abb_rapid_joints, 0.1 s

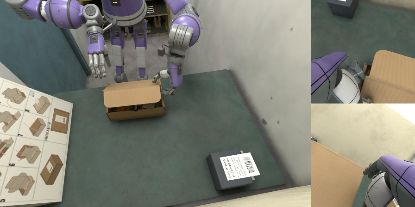R joints 94 22 -98 116 11 -78 98, 495 69 1039, 40 18 -90, 89 16 43, 96, tips 15 -10 123, 21 104 125, 4 104 125, -13 105 121. L joints 56 41 -16 85 52 -98 75, 535 299 1001, -6 -65 -76, -50 -64 58, 44, tips 15 -17 124, 21 -77 126, 4 -76 126, -12 -77 121. Torso joints 501. Base. Camera 959 355 1557, -52 -9 -85, -13 99 -3
T_ROB_R: MoveAbsJ [94.0,22.2,-98.2,116.1,10.8,-78.1,97.5], vmax, fine, tool0;
T_ROB_R: g_MoveTo 96.0;
T_ROB_R: Set_thumb [14.8,-10.3,123.2];
T_ROB_R: Set_index [20.9,103.8,124.8];
T_ROB_R: Set_middle [3.8,104.2,125.4];
T_ROB_R: Set_ring [-12.8,104.9,121.2];
T_ROB_L: MoveAbsJ [55.7,40.8,-16.5,84.9,51.8,-98.3,75.4], vmax, fine, tool0;
T_ROB_L: g_MoveTo 44.3;
T_ROB_L: Set_thumb [14.8,-17.2,124.2];
T_ROB_L: Set_index [21.1,-76.6,125.5];
T_ROB_L: Set_middle [4.0,-76.3,125.6];
T_ROB_L: Set_ring [-12.1,-77.1,121.4];
Set_torso [500.7];
Set_base [0.0,0.0,0.0];

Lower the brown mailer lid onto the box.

T_ROB_R: MoveAbsJ [89.5,20.1,-104.7,115.1,-9.8,-74.2,101.4], vmax, fine, tool0;
T_ROB_R: Set_thumb [14.9,-10.3,123.1];
T_ROB_R: Set_index [20.5,103.2,124.9];
T_ROB_R: Set_middle [3.8,104.4,125.4];
T_ROB_R: Set_ring [-12.7,104.9,121.2];
T_ROB_L: MoveAbsJ [55.7,40.7,-16.5,84.7,51.8,-98.1,75.3], vmax, fine, tool0;
T_ROB_L: g_MoveTo 29.5;
T_ROB_L: Set_thumb [14.8,-20.6,123.7];
T_ROB_L: Set_index [21.0,-74.5,125.5];
T_ROB_L: Set_ring [-12.1,-76.9,121.3];
Set_base [0.1,0.2,0.0];
